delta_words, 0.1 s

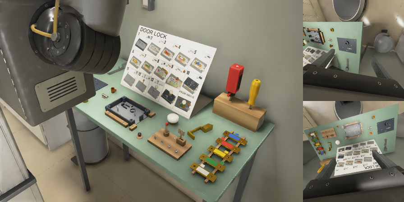R -48 221 897, 0 100 0, -74 0 68, 110. L -469 455 1148, 36 91 -19, -52 37 77, 110. Base. Camera 659, 0 57 82, 100 0 0

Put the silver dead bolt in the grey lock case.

R right 0 L right 44 down 28 near 21 tipnear 1 cw 10 tipright 4 B500500500
